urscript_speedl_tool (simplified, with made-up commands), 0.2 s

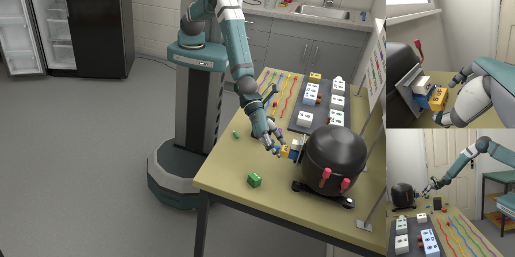R 304 561 733, 69 63 -35, -45 0 -89, 34, tips 15 13 124, 15 81 125, 6 43 73. Base. Camera 643, 3 57 82, 100 -5 0

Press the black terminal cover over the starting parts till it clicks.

speedl(in_tool([-0.028, 0.003, -0.056, -0.04, 0.00, 0.03]), a=5)
rq_move(165)
set_thumb([0.000, 0.000, 0.000])
set_index([0.000, 0.000, 0.000])
set_middle([0.000, 0.003, 0.005])
set_base([0.000, 0.000, 0.00])
